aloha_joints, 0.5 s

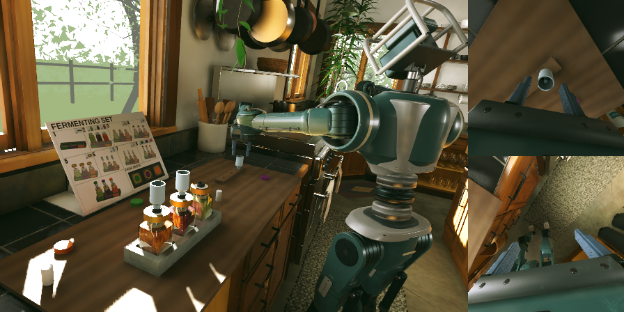R joints 103 55 -86 122 -75 99 -111, 364 -202 254, 0 0 -100, 0 -100 0, 110. L joints 76 31 -73 61 -105 92 11, 594 253 104, 0 0 -100, -28 -96 0, 56. Torso joints 501. Base. Camera -576 888 476, 85 -44 -28, -43 -90 11
[1.326, 0.546, -1.277, 1.059, -1.835, 1.608, 0.189, 0.51, 1.802, 0.958, -1.496, 2.134, -1.315, 1.720, -1.940, 1.00, 0.501, 0.000, 0.000, 0.000]

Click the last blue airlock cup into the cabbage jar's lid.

[1.282, 0.533, -1.290, 1.024, -1.851, 1.549, 0.172, 0.22, 1.802, 0.958, -1.496, 2.134, -1.315, 1.720, -1.940, 1.00, 0.501, 0.000, 0.000, 0.000]
